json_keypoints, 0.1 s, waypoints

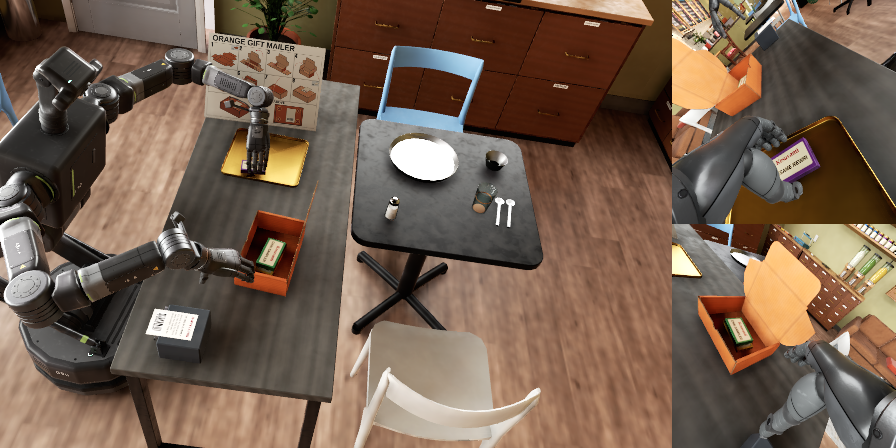R 592 -215 175, 0 13 -99, 86 51 6, 96, tips 15 -12 123, 21 105 124, 4 107 125, -13 107 122, -28 104 102. L 496 363 37, 0 0 -100, -21 98 0, 65, tips 15 -7 124, 21 -87 125, 4 -87 125, -13 -87 121, -28 -90 109. Base. Camera 887 -1056 1385, -3 67 -74, 97 19 13
{"right": {"points": [592.7, -230.2, 293.6, 542.3, -243.9, 171.0, 642.1, -185.2, 178.3], "thumb": [14.8, -11.8, 123.1], "index": [20.8, 105.4, 124.3], "middle": [3.8, 106.5, 125.2], "ring": [-12.6, 106.6, 121.6], "little": [-28.3, 104.0, 102.5]}, "left": {"points": [496.0, 363.4, 157.3, 486.7, 404.7, 37.3, 504.8, 321.8, 37.4], "thumb": [14.9, -7.1, 124.4], "index": [21.3, -86.9, 125.3], "middle": [3.8, -87.1, 125.3], "ring": [-12.7, -87.5, 121.5], "little": [-27.7, -89.6, 108.8]}, "base": [0.0, 0.0, 0.000]}

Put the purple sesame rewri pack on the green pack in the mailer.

{"right": {"points": [592.9, -232.0, 293.2, 542.6, -244.8, 170.4, 642.3, -186.1, 178.2], "thumb": [14.7, -11.5, 123.5], "index": [20.8, 105.4, 124.7], "middle": [3.8, 106.7, 125.2], "ring": [-12.7, 106.8, 121.5], "little": [-27.6, 103.6, 102.9]}, "left": {"points": [495.2, 363.4, 146.3, 487.2, 405.0, 26.1, 504.3, 321.1, 26.4], "thumb": [15.1, -6.4, 124.4], "index": [21.2, -86.6, 125.3], "middle": [3.8, -86.8, 125.2], "ring": [-12.7, -86.9, 121.5], "little": [-27.6, -90.3, 108.3]}, "base": [0.9, -0.2, 0.000]}
